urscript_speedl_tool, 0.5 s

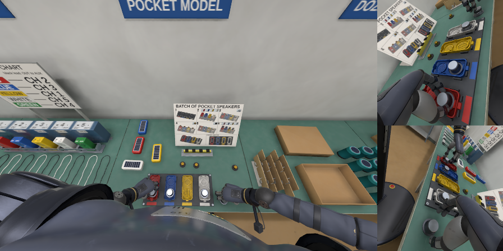R 193 752 70, 0 100 0, -96 0 27, 52, tips 15 13 125, 24 80 126, 6 80 126, -10 40 66, -21 39 59. L -197 763 104, 0 100 0, -72 0 -70, 24, tips 16 -25 124, 24 -64 125, 7 -64 125, -10 -42 56, -22 -42 51. Base. Camera 801, 0 81 58, 100 0 0

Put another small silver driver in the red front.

speedl(in_tool([0.002, -0.001, 0.014, 0.00, 0.00, 0.00]), a=5) # right
rq_move(131) # right
set_thumb([0.000, 0.008, 0.000]) # right
set_index([0.000, -0.010, 0.000]) # right
set_middle([0.000, -0.010, 0.000]) # right
set_ring([0.000, 0.000, 0.000]) # right
set_little([0.000, 0.000, 0.000]) # right
speedl(in_tool([0.000, 0.001, 0.002, 0.00, 0.00, -0.02]), a=5) # left
rq_move(230) # left
set_thumb([-0.002, 0.010, 0.004]) # left
set_index([0.002, -0.005, 0.003]) # left
set_middle([-0.001, -0.004, 0.003]) # left
set_ring([0.000, 0.000, 0.000]) # left
set_little([0.000, 0.000, 0.000]) # left
set_base([0.000, 0.000, 0.000])
